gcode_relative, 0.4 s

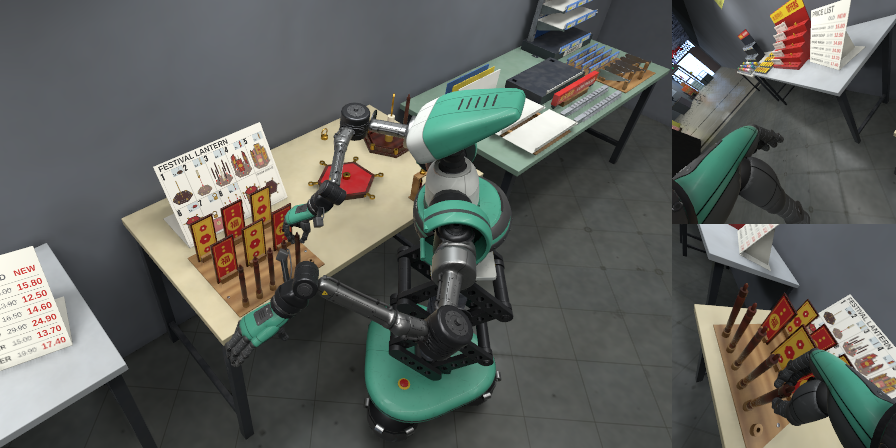R 486 61 160, -1 0 -100, 100 -10 -1, 12, tips 15 33 125, 24 60 126, 6 60 126, -10 40 66, -21 39 59. L 494 553 330, 1 0 -100, -89 -45 -1, 96, tips 15 12 123, 21 -106 124, 4 -106 125, -13 -107 122, -28 -104 102. Base. Camera 290 1180 1323, 5 -72 -69, -100 -10 3

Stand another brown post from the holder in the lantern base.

T1 G91 G1 X-0.5 Y0.1 Z-1.3 A0.0 B0.0 C0.0 S0.0
T1 M100 (thumb) 0.0 4.7 -0.7
T1 M100 (index) -0.3 -2.7 0.4
T1 M100 (middle) 0.0 -2.2 0.3
T1 M100 (ring) 0.7 0.4 -3.0
T1 M100 (little) -0.4 0.8 -1.9
